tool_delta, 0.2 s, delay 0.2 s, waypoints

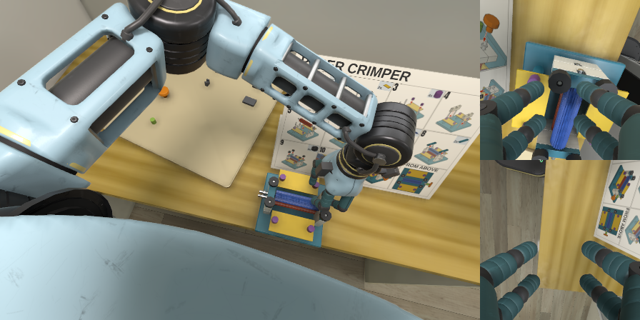R 410 292 79, 0 100 0, 9 0 100, 40, tips 19 -28 131, 19 28 131, -19 28 131, -19 -28 132. L 180 485 170, -6 100 0, -3 -1 -100, 29, tips 19 23 131, 19 -22 131, -19 -22 131, -19 22 131. Base. Head 19 63. Camera 597, 0 89 45, 100 0 0

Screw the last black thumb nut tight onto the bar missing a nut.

R499500500500500500499i500500500m500500500r500500500 L501502514500498492501t500500500i500500500m500499500r500501500 B501500500
